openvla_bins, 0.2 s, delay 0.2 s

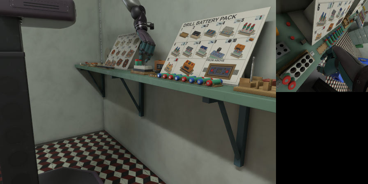R 29 -170 974, -29 92 25, 69 38 -62, 14, tips 15 27 125, 15 67 126, 7 43 74, -10 40 65, -22 39 59. Base. Camera 907, 0 -98 -19

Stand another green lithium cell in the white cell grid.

137 139 103 148 151 99 36 128 128 128 128 128 128 128 128 128 128 128 128 128 128 128 128 128 128
